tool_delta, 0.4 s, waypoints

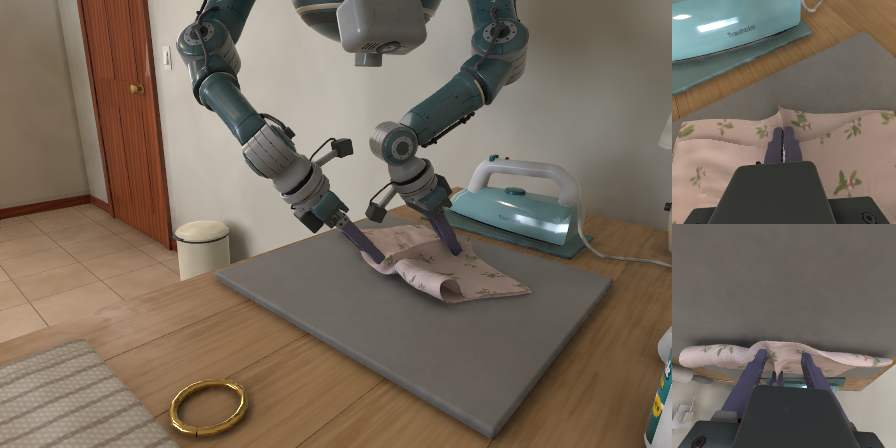R 58 273 655, 64 72 27, -39 0 92, 46. L 211 289 713, 54 81 23, 39 0 -92, 2. Camera 318, 1 33 94, 100 -2 0

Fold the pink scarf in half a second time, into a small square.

R501502491500500500500 L499498503500500500499
